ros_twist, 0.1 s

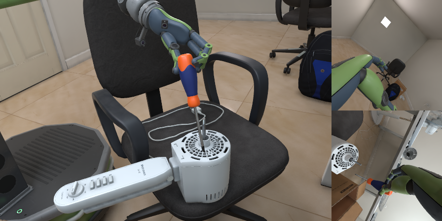R 7 -726 793, -86 -43 -27, 48 -86 -16, 22, tips 29 47 145, 23 88 144, 5 80 144. L 533 -87 1014, 38 -88 -27, -92 -36 -12, 118, tips 15 27 141, 23 -110 144, 6 -110 144. Camera -432 -980 987, 72 47 -52, 50 -86 -10

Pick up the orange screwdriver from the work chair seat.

right_twist: {linear: {x: 0.014, y: 0.022, z: 0.155}, angular: {x: 0.02, y: -0.05, z: -0.04}}
right_gripper: {position: 0.007}
right_thumb: {thumb_x: 0.000, thumb_y: 0.000, thumb_z: 0.000}
right_index: {index_x: 0.000, index_y: 0.000, index_z: 0.000}
right_middle: {middle_x: 0.000, middle_y: 0.000, middle_z: 0.000}
left_twist: {linear: {x: 0.000, y: 0.000, z: 0.000}, angular: {x: 0.00, y: 0.00, z: 0.00}}
left_gripper: {position: 0.118}
left_thumb: {thumb_x: 0.000, thumb_y: 0.000, thumb_z: 0.000}
left_index: {index_x: 0.000, index_y: 0.000, index_z: 0.000}
left_middle: {middle_x: 0.000, middle_y: 0.000, middle_z: 0.000}
